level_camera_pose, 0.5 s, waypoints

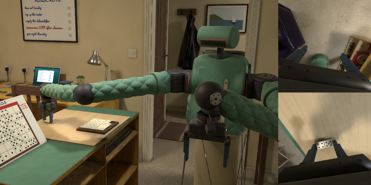R -608 620 1876, 0 100 0, 87 0 -50, 53. L 214 410 855, 0 100 0, -93 0 36, 110. Base. Camera 652, 0 22 98, 100 -1 0
R348655719500600500587500450053 L553603464500600500407500536110 B500500500

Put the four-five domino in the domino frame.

R360644718500600500595500468045
